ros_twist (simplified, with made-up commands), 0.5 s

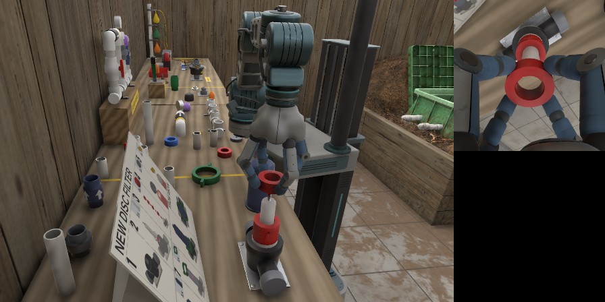R 347 457 237, 0 0 -100, -100 0 0, 53, tips 0 -36 157, 36 0 157, 0 36 158, -35 0 157. Base. Camera 629 946 558, -31 -85 -43, -94 33 4

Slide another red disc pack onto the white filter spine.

twist: {linear: {x: -0.001, y: -0.004, z: -0.054}, angular: {x: 0.00, y: 0.00, z: 0.00}}
gripper: {position: 0.038}
thumb: {thumb_x: 0.000, thumb_y: 0.000, thumb_z: 0.000}
index: {index_x: 0.000, index_y: 0.000, index_z: 0.000}
middle: {middle_x: 0.000, middle_y: 0.000, middle_z: 0.000}
ring: {ring_x: 0.000, ring_y: 0.000, ring_z: 0.000}
cmd_vel: {linear: {x: 0.000, y: 0.000}, angular: {z: 0.000}}
